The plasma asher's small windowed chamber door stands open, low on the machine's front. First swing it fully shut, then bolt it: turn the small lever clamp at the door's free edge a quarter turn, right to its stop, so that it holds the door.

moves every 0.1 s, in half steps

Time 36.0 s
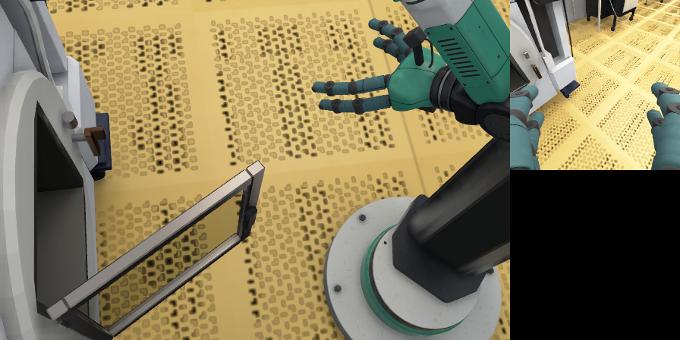C566 R551670374434551555562496578126t518426647i518574647m482574647r482426647e545587369

hold
R500502500
R500508500e500508500
R500518500e500518500
R500526500e500528500
R500534500e500534500
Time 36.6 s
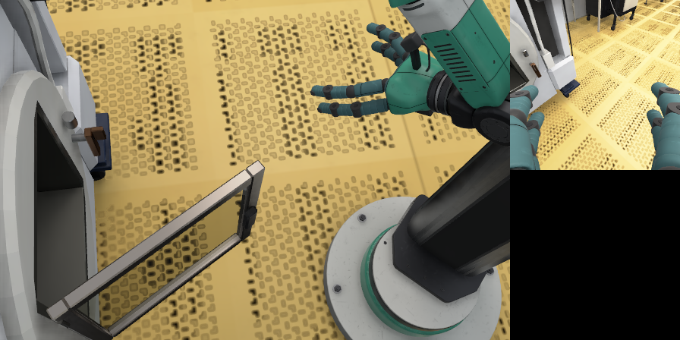C566 R551673374434551555562496578126t518426647i518574647m482574647r482426647e545590369

R500542500e500542500
R500550500e500550500
R500558500e503556500
R500552500e503550500
R500542500e500542500
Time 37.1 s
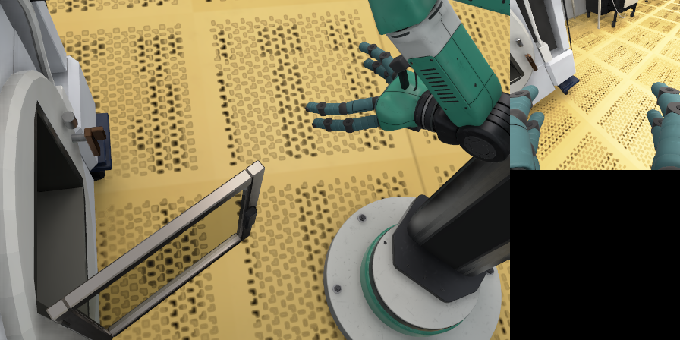C566 R551686374434551555562496578126t518426647i518574647m482574647r482426647e545603369

R500540500e500542500
R500544500e500544500
R500542500e500542500
R500542500e500542500
R500542500e500542500
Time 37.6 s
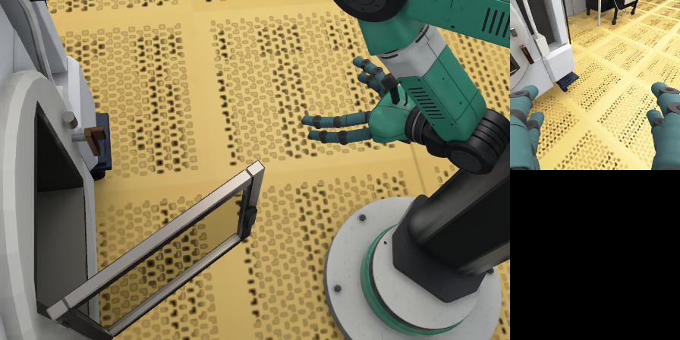C566 R551697374434551555562496578126t518426647i518574647m482574647r482426647e545614369

R500542500e500542500
R500540500e500540500
R500540500e500540500
R500540500e500540500
R500540500e500540500
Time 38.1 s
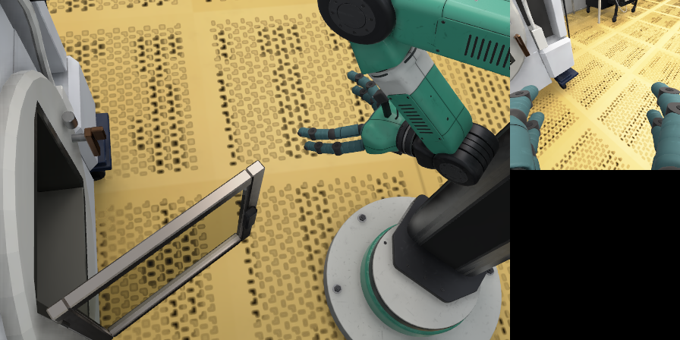C566 R551707374434551555562496578126t518426647i518574647m482574647r482426647e545624369

R500540500e500540500
R500540500e500540500
R500540500e500540500
R500542500e500542500
R500544500e500544500
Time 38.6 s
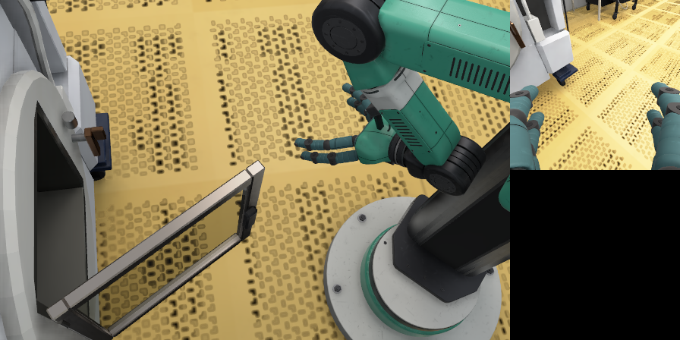C566 R551718374434551555562496578126t518426647i518574647m482574647r482426647e545635369

R500544500e500544500
R500544500e500542500
R500538500e500538500
R500538500e500538500
R500536500e499538502
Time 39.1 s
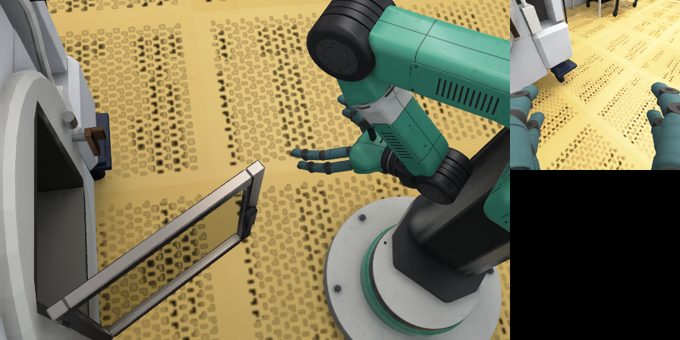C566 R551728374434551555562496578126t518426647i518574647m482574647r482426647e545645369

R500542500e500542500
R500542500e500542500
R500542500e500542500
R500538500e499540502
R500532500e499536502
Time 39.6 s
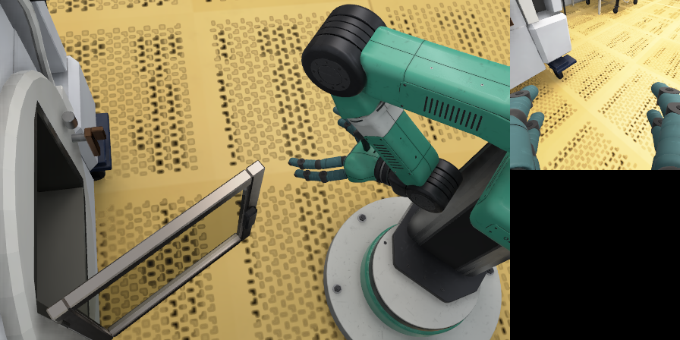C566 R551739374434551555562496578126t518426647i518574647m482574647r482426647e545656369

R500526500e497526500
R500516500
hold
hold
hold
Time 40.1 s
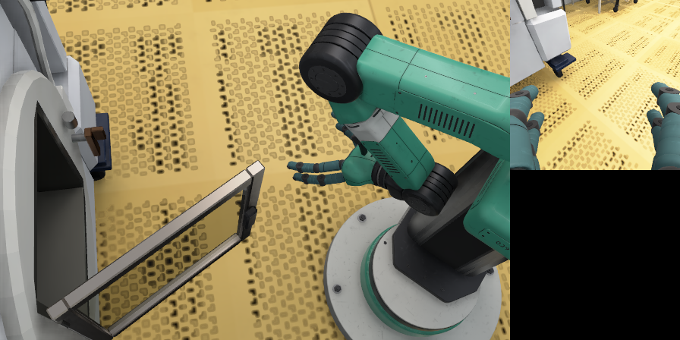C566 R551742374434551555562496578126t518426647i518574647m482574647r482426647e545659369

R500500500t500501500i500499500m500499500r500501500
R497496500505496496500t500512500i500488500m500488500r500512500
R491488498513494492500
R481474498525488484500t500511499i500489499m500489499r500511499
R472462497535484477500t500507499i500490499m500490499r500510499
R467452497544478468500t500506500i500489500m500489500r500511500
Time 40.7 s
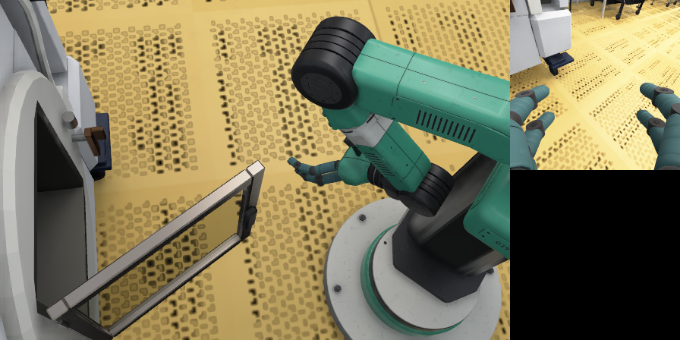C566 R547737374435549558554477581103t518440646i518559647m482559647r482441647e540654362

R463446492551476463500t500505500i500488500m500488500r500512500
R464444485554476456500t500505500i500488500m500488500r500512500
R466446479553476450500t500507500i500488500m500488500r500512500
R472450471551474443500t500508500i500488500m500488500r500512500
R478456466546474439500t500509500i500488500m500488500r500512500
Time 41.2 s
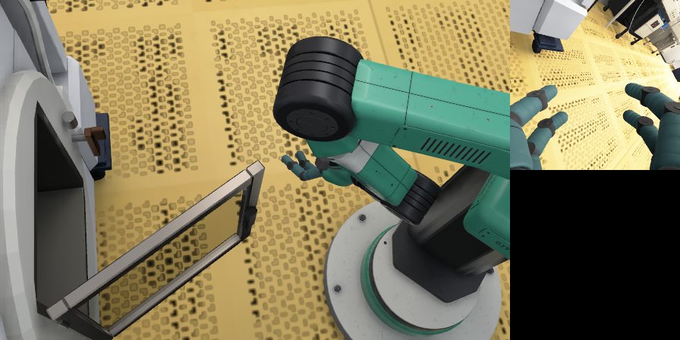C566 R539724370440547565516428567075t518450647i518541647m482541647r482459647e530635339

R487466458541474436500t500509500i500488500m500488500r500512500
R496474449535474434500t500509500i500488500m500488500r500512500
R504484442528472433500t500511500i500488500m500488500r500512500
R508492436522468431500t500512500i500488500m500488500r500512500
R512498434516464432500t500512500i500488500m500488500r500512500
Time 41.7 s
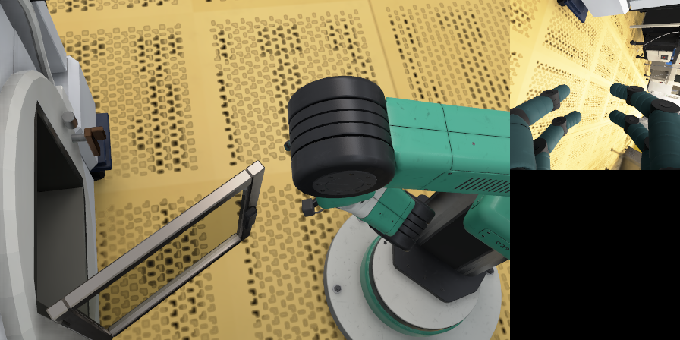C566 R539718356454559567456420540042t518466647i518524647m482524647r482476647e531615312

R512500431514460435500t500512500i500488500m500488500r500512500
R509502432510456440500t500512500i500495500m500495500r500505500
R508504430509450442500t500512500i500494500m500494500r500506500
R504504432507446445500t500512500
R497504435507442448500t500507497i500486495m500486495r500514495
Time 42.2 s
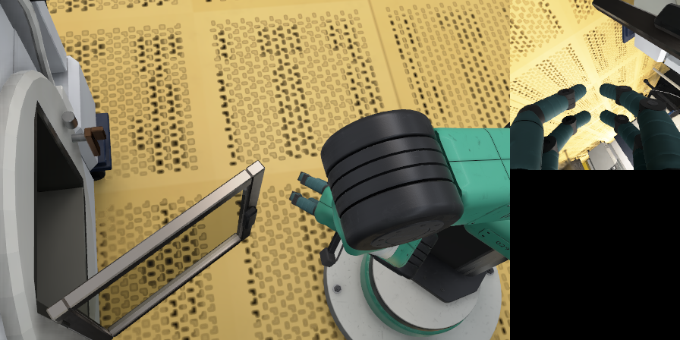C566 R541719338464574557412454504012t518485647i518512647m482512647r482488647e538602297

R486502439508438453500t500504500i500498500m500498500r500502500
R478500443509434459500t500509496i500487494m500487494r500513494
R470498450509432464500t500518492i500477487m500476486r500524486
R463496457511432473500t500499501i500505501m500504501r500496501
R459496464510438480500i500507503
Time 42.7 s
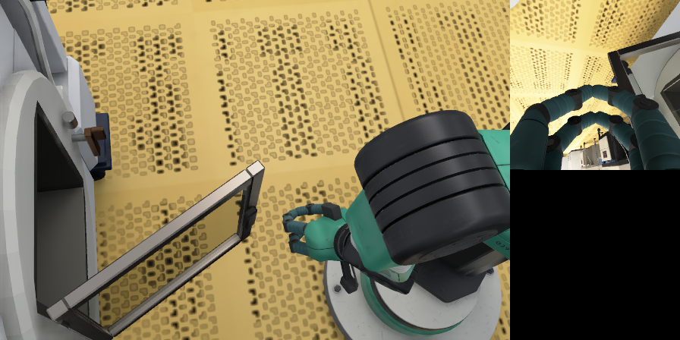C566 R535719324462582543415487450000t518492644i518503644m482506644r482494644e543594293

R457496470509446484500i500508503m500506502r500494502
R461498478507456488500
R465498483506464492500
R476500489505474494500m500500501r500500501
R485500494504484498500
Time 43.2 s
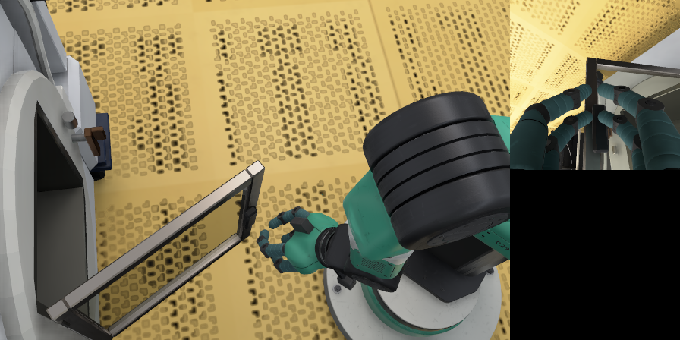C566 R526719318457584533438499421006t518489646i518511646m482511646r482489647e544591295

R494500495501492498500
hold
R500500500
hold
hold
R494500505
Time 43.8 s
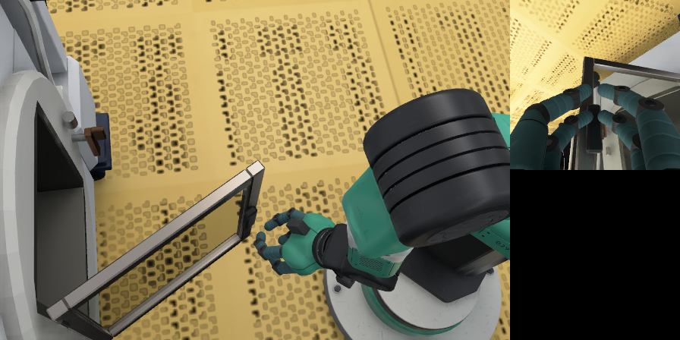C566 R525719318456584532441500419006t518489646i518511647m482511647r482489647e544591296

R487500510
R479500521
R471500531500498500500
R462498544500492500500
R454498553502488501500r500500499
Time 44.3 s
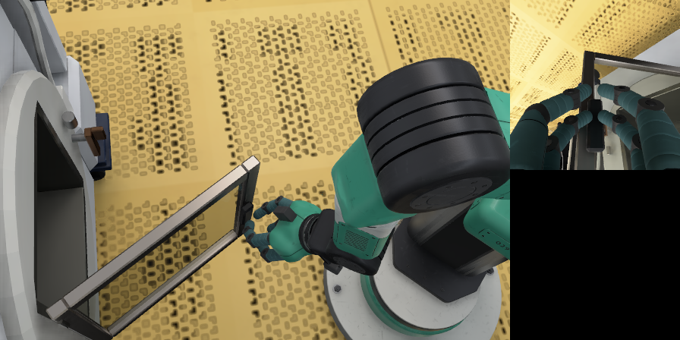C566 R519719324456584531443500418006t518489646i518511647m482511647r482488647e543590304

R448500558500486503500
R446500562500484503500
R441500561502482504500r500502499
R437500560504482505500r500503499
R433502555504480505500r500501500
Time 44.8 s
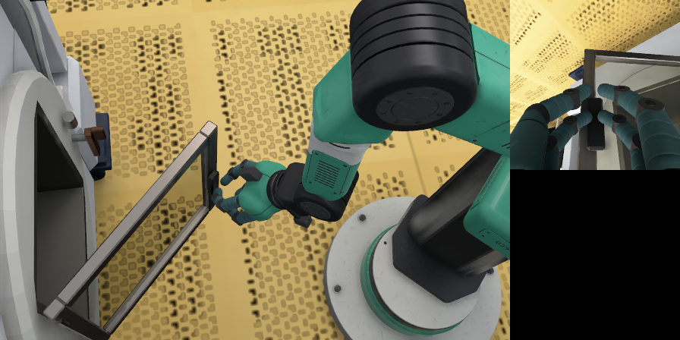C566 R505719339449582526455500411006t518489646i518511647m482511647r482489646e541591323

R429502554502480507500
R425500549502480507500
R426500544502480507500
R425502539501480506500
R425502536501480506500
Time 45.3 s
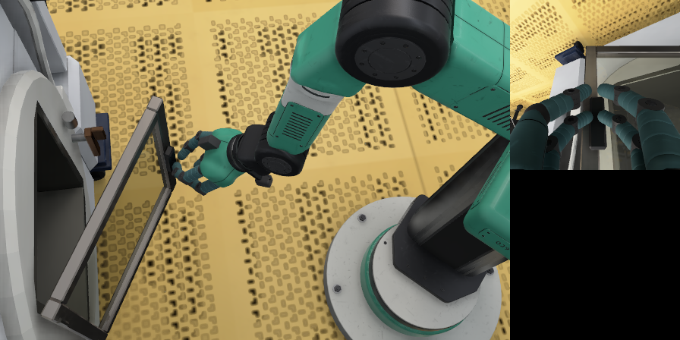C566 R486719351441579518471500404006t518489646i518511647m482511647r482489646e540596337

R424500530502480507500
R428502526502480507500
R430500520501482506500
R432502516501484506500
R436500512500484507500
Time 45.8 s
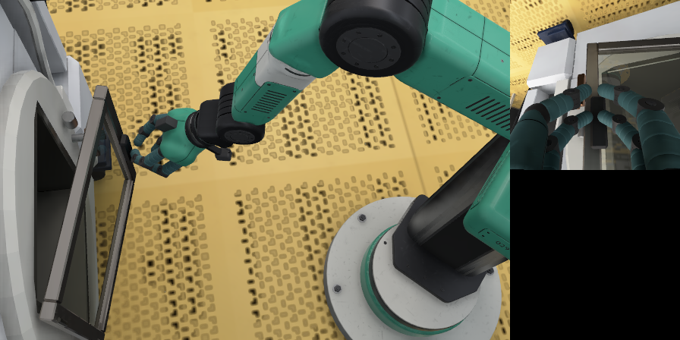C566 R467719357436576509487501401006t518489646i518511647m482511647r482489646e539603343

R442502511499484504500
R448500508499486504500
R451500505501486506500
R456500502499488504500
R463500502500490503500
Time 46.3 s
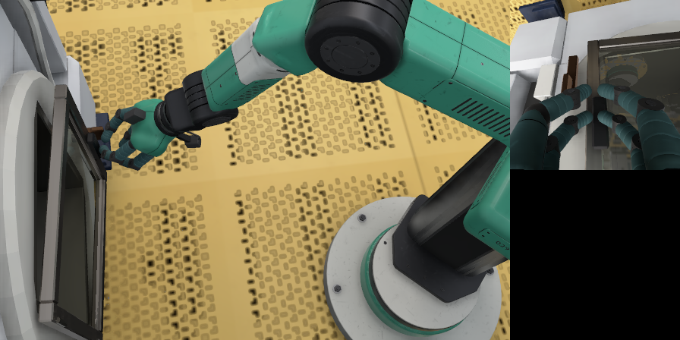C566 R453719359432573500500500400006t518489646i518511647m482511647r482489646e537611346

R472500501500494503500
R477500500500494503500
R483500499
R488500499
hold
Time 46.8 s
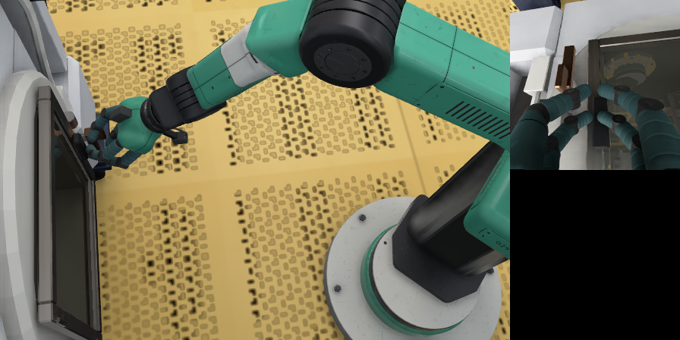C566 R448719359431573497504500400006t518489646i518511647m482510647r482489646e536614347

Rm500501500
hold
hold
R504502501498500506500
R515504506498498513500m500502501
R528514516497498523500
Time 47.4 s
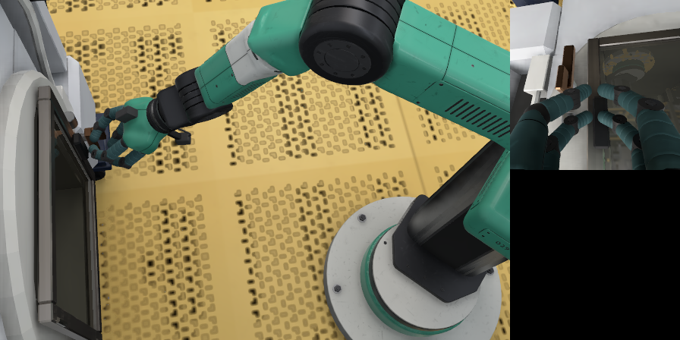C566 R450720359427568496505499400006t518489646i518511647m482511647r482489646e536614348

R536518525497496530500t500494500i500506500m500507500r500493500
R537526531497496533500t500489500i500511500m500511500r500489500
R530528533497496533500
R521530531496496535500
R514530531496496535500
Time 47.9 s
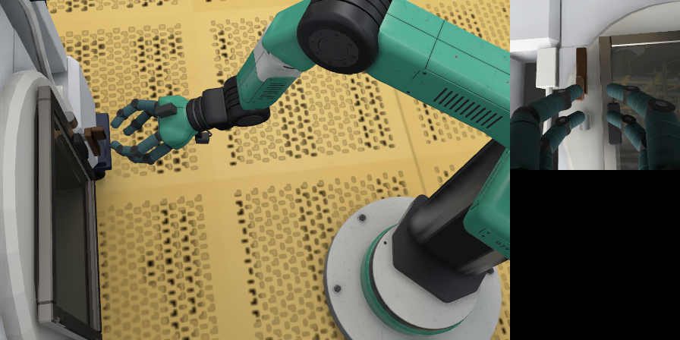C566 R457726367411544492509499400027t518478646i518521647m482522647r482479646e538626359

R504528528496496535500
R495526524496496535500
R487522518496496535500
R480518513496496535500
R473516509497496533500
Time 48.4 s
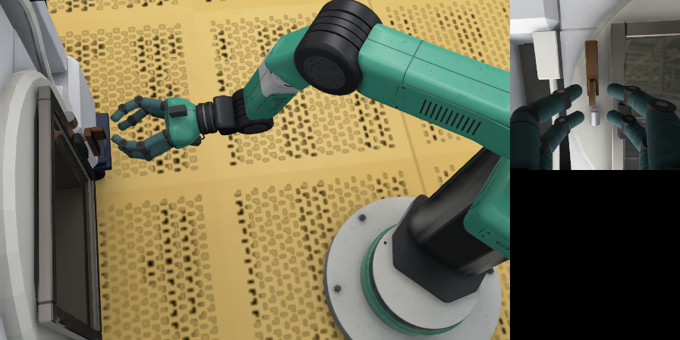C566 R454731372402516487513499401028t518478646i518522647m482522647r482478647e541649366

R471514505497496530500
R469508501497496523500
R468504499498498516500
R472502497
R478502496
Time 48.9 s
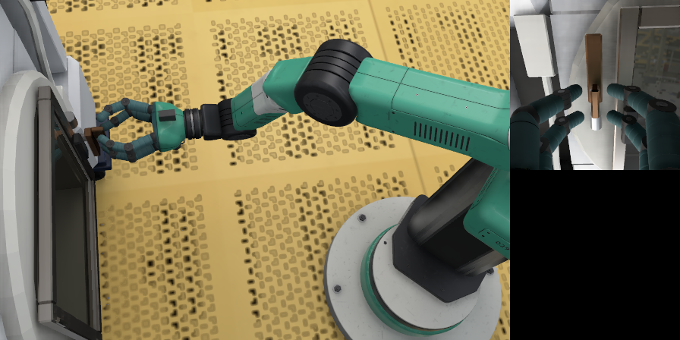C566 R446732372401500485515500401028t518478646i518522647m482522647r482478647e543667363

R483500499
R488500499
hold
hold
hold
Rt500504500i500495500m500495500r500505500
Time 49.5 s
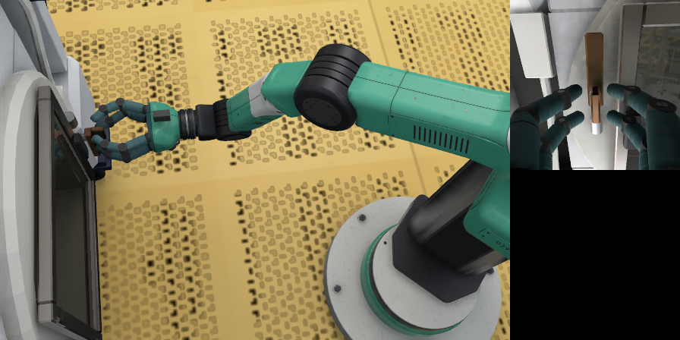C566 R444732371401501485515500401028t518478646i518522647m482522647r482478647e543668362

hold
Rt500504500i500495500m500495500r500505500
Rt500504500i500495500m500495500r500505500
Rt500504500i500495500m500495500r500505500
Rt500504500i500495500m500495500r500505500
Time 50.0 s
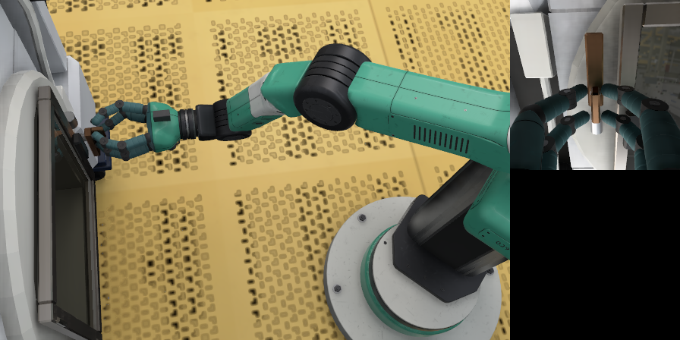C566 R444732371401501485515500401013t518485646i518514647m482514647r482486647e543668362

Rt500504500i500495500m500494500r500505500
Rt500504500i500496500
Rt500502499i500495498m500495498r500504498
Rt500510495i500482491m500482491r500518491
Rt500519490i500470483m500470482r500529483
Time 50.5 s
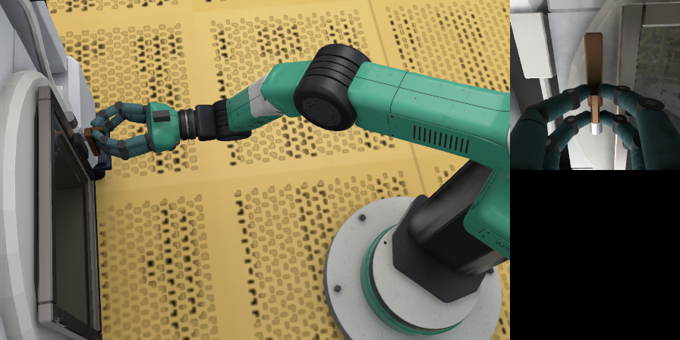C566 R444732371401501485515500401005t518489645i518511646m482511646r482490646e543668362

Rt500522488i500466479m500466478r500533479
R500500503497500500500t500524485i500463474m500462474r500537474
R502500504490500500500t500524485
R502500504477500497500i500463475r500537475
R501502506464502495500t500525484i500462473m500461472r500538473
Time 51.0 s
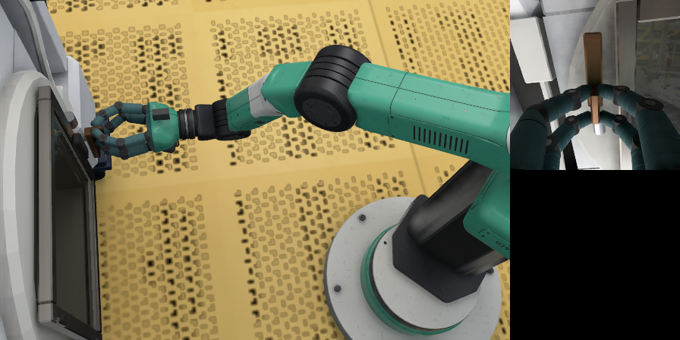C566 R444732371401500485515489402003t518490645i518510645m482510646r482491645e543669362

R501502506455502493500t500526484i500461472m500460471
R502502507449500491500
R502502507446500492500r500539472
R502502507446502492500
R502502507446502492500
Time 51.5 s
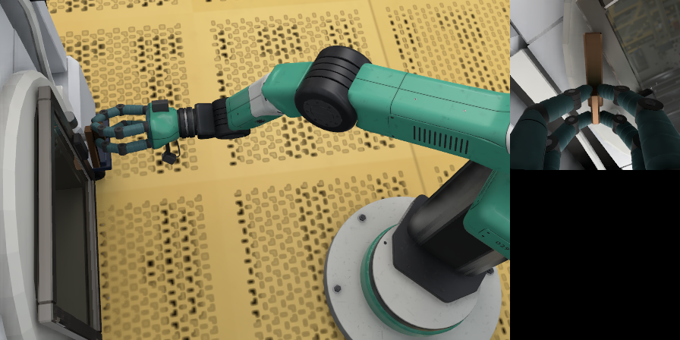C566 R444732373401500485513447416003t518491645i518510645m482510646r482491645e544670362

R502504507443500492500
R501504506443500492500
R501504506446502492500
R502504504446502492500
R502504504444500490500
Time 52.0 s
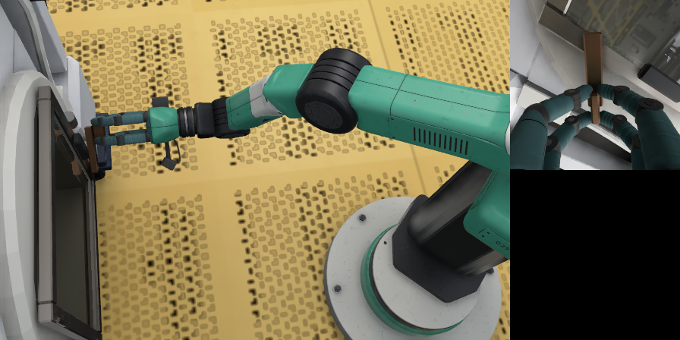C566 R444733373401500485508414450003t518491645i518510645m482510646r482491645e545671362

R502504504444500490500
R502504504446502492500
R502504504449502494500r500538473
R502504504454502495500
R503504502459500494500
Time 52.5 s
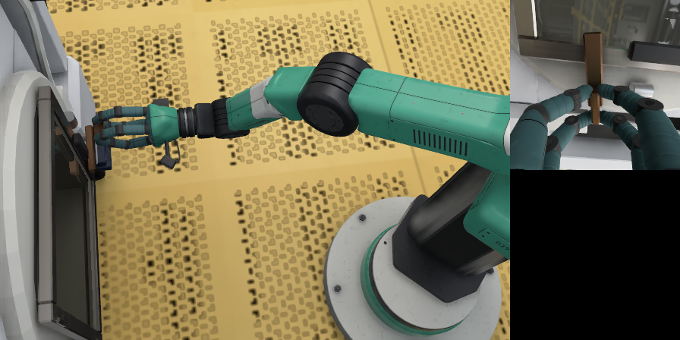C566 R444734374401500485502400491003t518491645i518510645m482510646r482491645e545673362

R503504502465500493500
R503502502474502495500
R503502502482502497500
hold
R503502502494500498500
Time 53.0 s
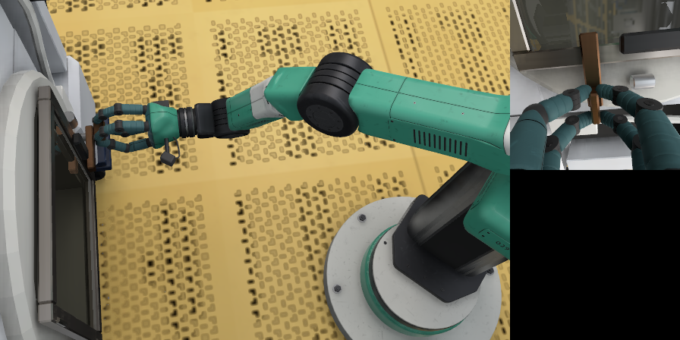C566 R444734374401500484499400507003t518489645i518509645m482511646r482492645e545674362

Rt500528483i500462472m500458469r500538472
Rt500529482i500461471
R503502502497502500500
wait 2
Rt501522487i500469480m500466478r500531480
Rt500508497i500488495m500487495r500512495
Rt500499500i500501500m500501500r500499500
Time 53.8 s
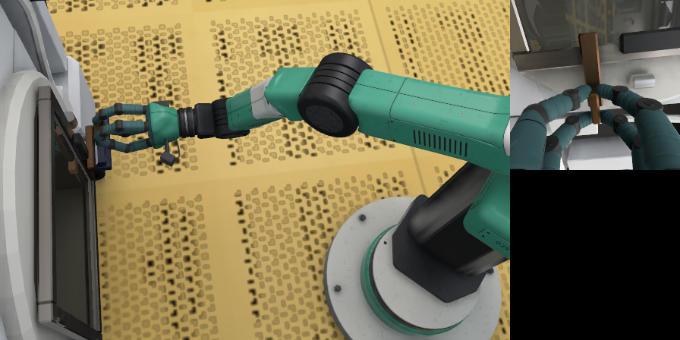C566 R444734374401500484499400508004t518489645i518509645m482511646r482491645e546674362

Rt500497500i500503500m500503500r500497500
R500502503t500496500i500503500m500503500r500496500
hold
Rt500499500r500498500
Rt500501500
